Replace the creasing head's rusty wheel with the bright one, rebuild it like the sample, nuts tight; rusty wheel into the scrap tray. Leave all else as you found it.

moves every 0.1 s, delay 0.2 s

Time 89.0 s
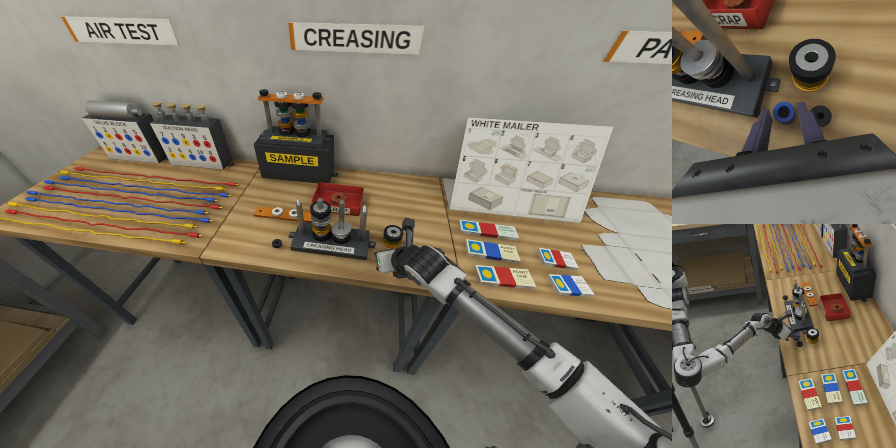C545 R537648367485571569598500521037e590601248 E508545

R500503500e499502501
hold
R500500500500499500463
hold
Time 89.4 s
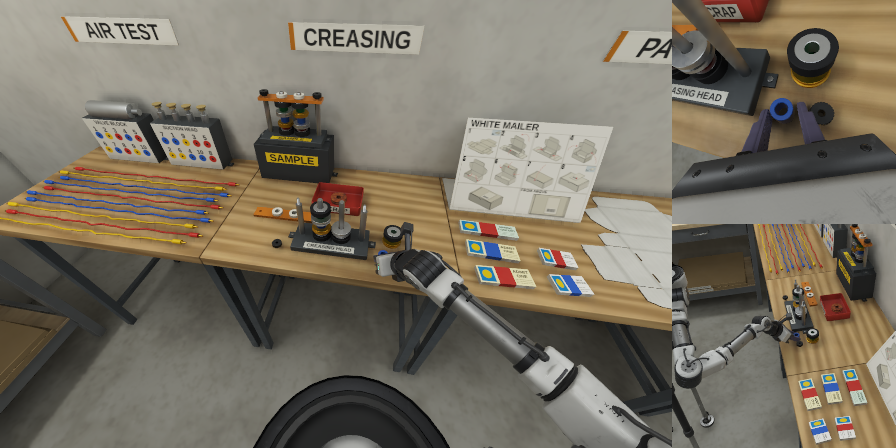C545 R536650367485571569598500521037e589603248 E508545

hold
hold
hold
hold
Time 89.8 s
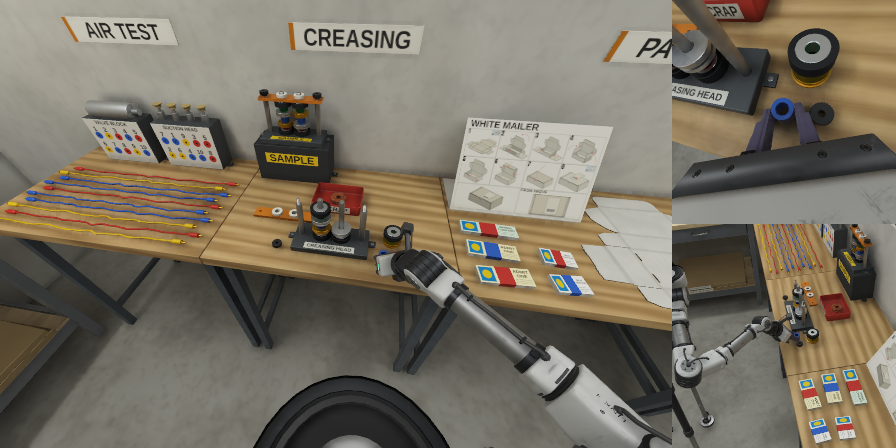C545 R537650367485571569598500521029e590602248 E508545

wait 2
R500490500
R498478500
R492463499e504481506
R486454499500499500500e504476510
R481450499500498499500e504473514
